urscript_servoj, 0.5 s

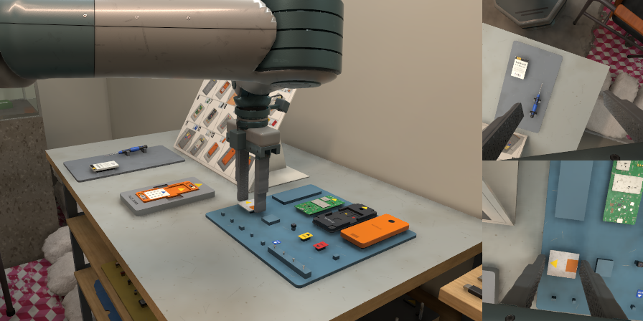R joints 92 66 -107 108 -94 75 -110, 541 -423 27, 0 0 -100, -47 -88 0, 55. L joints 110 34 -98 97 107 -91 62, 612 166 259, 0 0 -100, 0 100 0, 128. Torso joints 714. Base. Camera -183 -811 402, 82 47 -33, 50 -87 0
servoj([1.6055, 1.1464, -1.8698, 1.8803, -1.6430, 1.3099, -1.9120]) # right
rq_move(144) # right
servoj([1.9177, 0.5894, -1.7058, 1.6941, 1.8604, -1.5956, 1.0898]) # left
rq_move(0) # left
set_torso([0.714])
set_base([0.000, 0.000, 0.0000])

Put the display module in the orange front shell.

servoj([1.6055, 1.1470, -1.8684, 1.8774, -1.6386, 1.3115, -1.9165]) # right
rq_move(162) # right
set_base([0.000, 0.000, -0.0001])
